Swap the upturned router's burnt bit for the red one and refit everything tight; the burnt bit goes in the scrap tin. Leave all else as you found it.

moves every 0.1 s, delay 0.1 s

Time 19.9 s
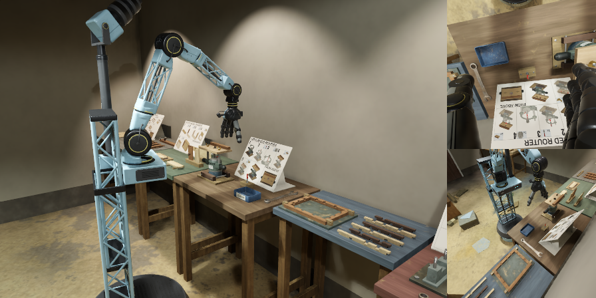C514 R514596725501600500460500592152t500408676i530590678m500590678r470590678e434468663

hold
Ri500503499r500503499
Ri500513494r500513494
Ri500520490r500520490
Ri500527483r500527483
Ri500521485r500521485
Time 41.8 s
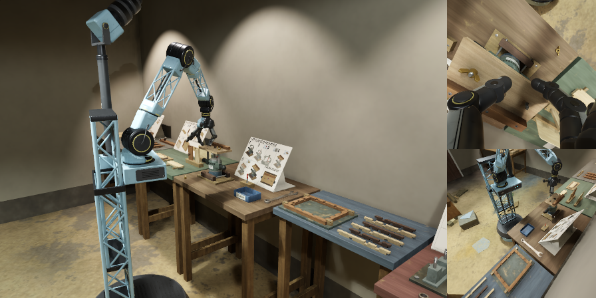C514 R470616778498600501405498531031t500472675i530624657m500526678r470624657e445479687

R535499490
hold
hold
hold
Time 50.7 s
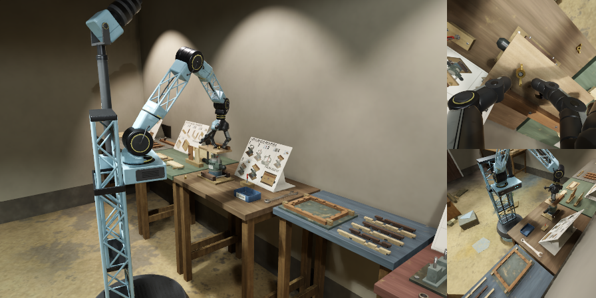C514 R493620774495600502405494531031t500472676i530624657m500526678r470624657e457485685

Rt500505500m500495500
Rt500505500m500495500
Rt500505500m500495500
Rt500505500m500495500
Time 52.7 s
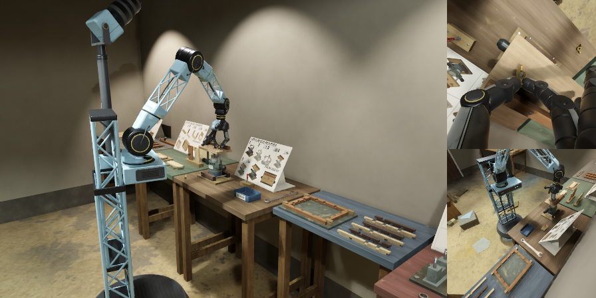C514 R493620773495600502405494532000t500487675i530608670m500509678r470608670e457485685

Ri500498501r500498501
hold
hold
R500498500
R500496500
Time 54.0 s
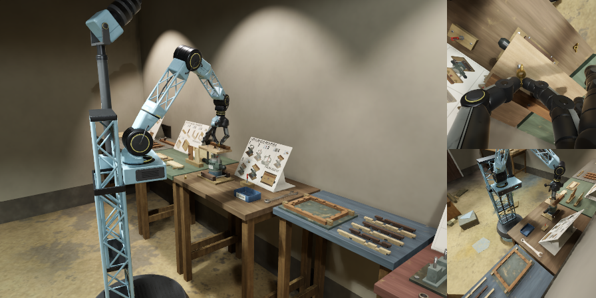C514 R493614773495600502405495532000t500487676i530607671m500510678r470607671e455483683

hold
R510497478500490500500
R521495456499481501500
R528499441499476501500t500505498i500499500m500493497r500499500
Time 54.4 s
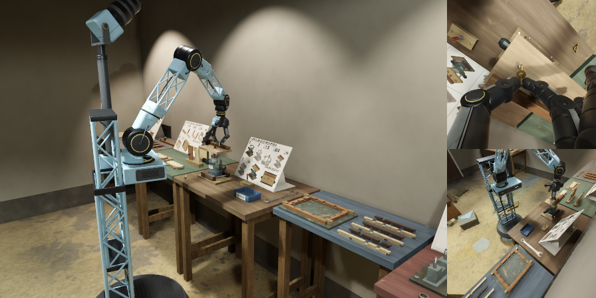C514 R494614772495600501404495528000t500487676i530607671m500510678r470607671e455483682

R526509445499476501500i500497501m500491496r500497501
R521529457498480500500t500507497i500496502m500490496r500496502
R517545467498485500500i500493504m500489495r500493504
R514556472498488500500t500508496i500493504m500487494r500493504
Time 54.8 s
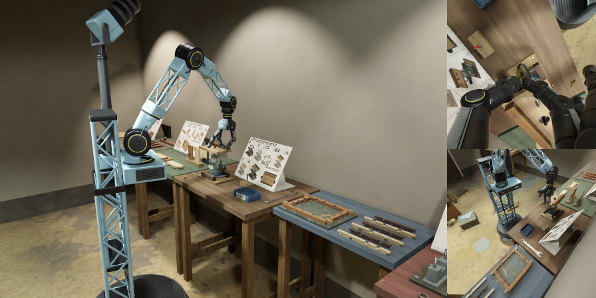C514 R504617750494600498400494497000t500487676i530604672m500510678r470604672e459482670

R512558475499489500500t500509496m500486494
R508559481499492499500i500497501r500497501
R505560488500495499500
R502562496i500498500r500498500
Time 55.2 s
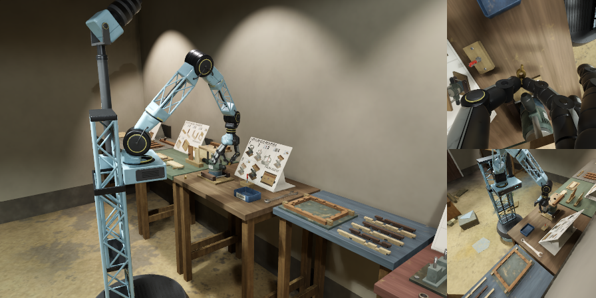C514 R510640740494600495402494482000t500488675i530597676m500509678r470597676e472492671

R501561498
R500554499
R499545500
R499531501
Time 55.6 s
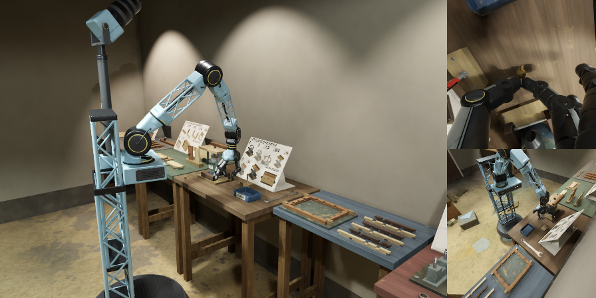C514 R510665739494600495402493480000t500488675i530595676m500509678r470595676e482505678

R500519500
R500510500
R500507500t500506498i500499501m500490496r500499501
R500505501t500503499i500501500m500494498r500501500
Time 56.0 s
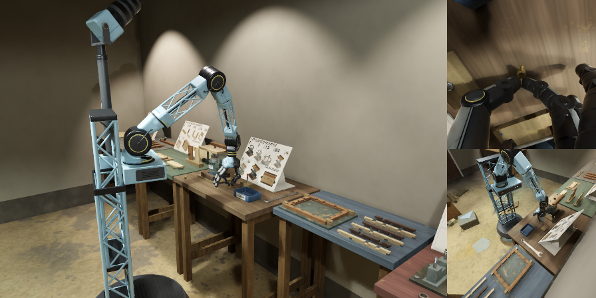C514 R510674739495600495402494480000t500488675i530595676m500509678r470595676e486510682

R500503500i500504499r500504499
Ri500505498r500505498
Rt500504498i500505498r500505498
hold
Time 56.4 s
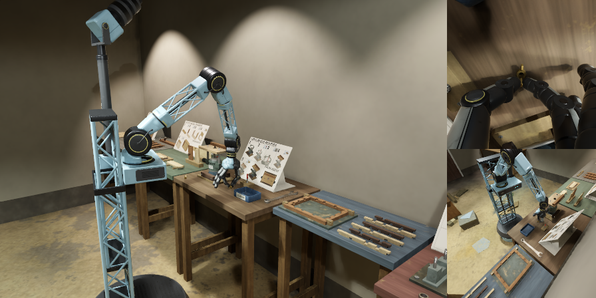C514 R510676739495600495402494480000t500487676i530598675m500510678r470598675e486511682

hold
R500500500t500502499m500497498
R500500501t500500501i500498501m500499500r500498501
Rt500499500m500501500
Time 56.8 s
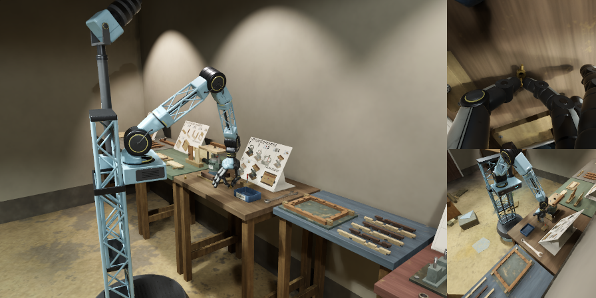C514 R510676739495600495402494480000t500487676i530601674m500510678r470601674e486511683

R500500501
Rt500499500m500501500
R500498501t500498500m500501500
R500495500t500495500i500502499m500505500r500502499
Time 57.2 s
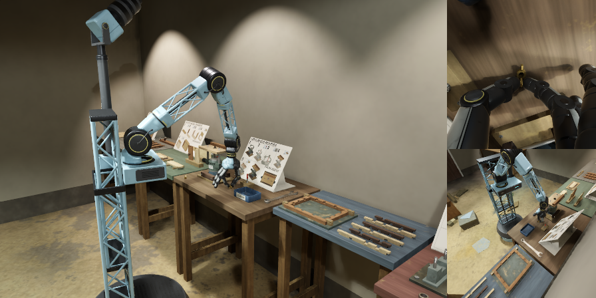C514 R510676739495600495402494480002t500486676i530600674m500512679r470600674e486511683

R500492500t500491500i500513492m500508500r500513492
R500488499t500490500i500516490m500511500r500516490
R499482500t500489500i500516489m500511500r500516489
R495470502500499500500t500488500i500513490m500511500r500513490
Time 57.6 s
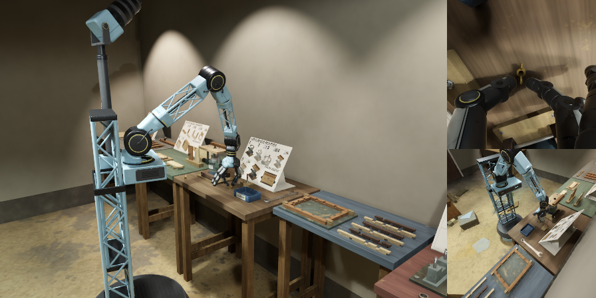C514 R510673739495600495402494480017t500478676i530610668m500519679r470610668e485510682

R489458504500498500500t500488500i500509492m500511500r500509492
R483448505500497500500t500488500i500506495m500512500r500506495
R478444507500496500500t500488500m500512500
R476442507500496500500t500488499m500512499e464463487
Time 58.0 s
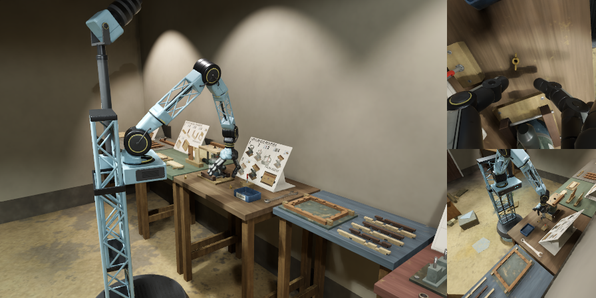C514 R506658741496600496403495478044t500465676i530623658m500533679r470623658e478499677

R475441508500496500500t500488499m500511499
R475440508500496500500t500488500m500511500
R475441509501495500500t500488500m500511500
R474445515501493500500t500487500i500501500m500512500r500501500
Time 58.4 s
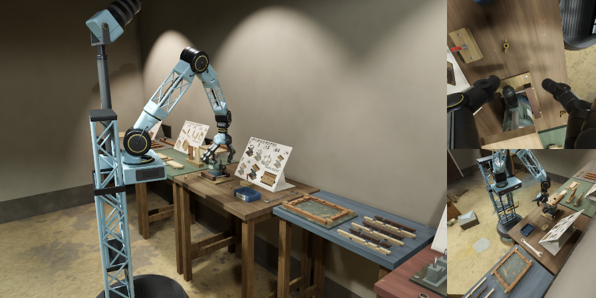C514 R497634744497600496404496472072t500451676i530624657m500547678r470624657e462485671

R472451524501492500500t500487500m500512500
R471462537500489500500t500487500m500512500
R474474548501487500500t500488500m500511500
R483488557501486500500t500488500m500511500
